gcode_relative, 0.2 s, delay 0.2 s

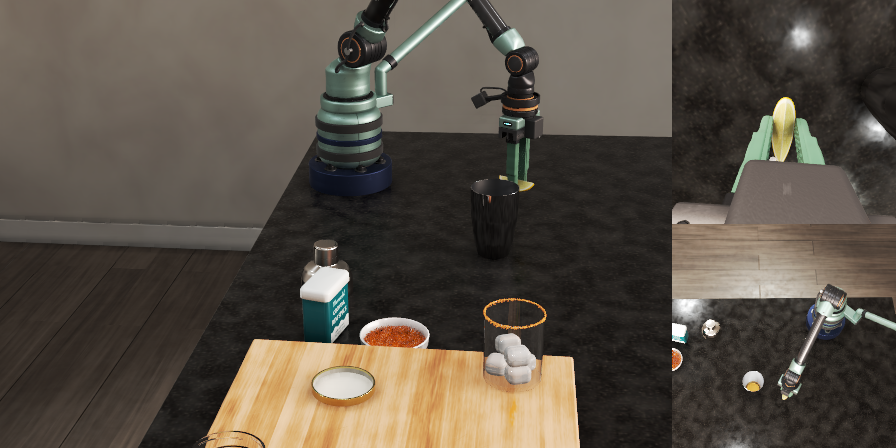R 390 99 83, 0 0 -100, 25 -97 0, 22. Camera 1680 -1213 781, -76 53 -39, 58 81 -3

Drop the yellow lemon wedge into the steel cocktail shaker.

G91 G1 X15.2 Y-26.3 Z29.3 A0.0 B0.0 C0.0 S21.4
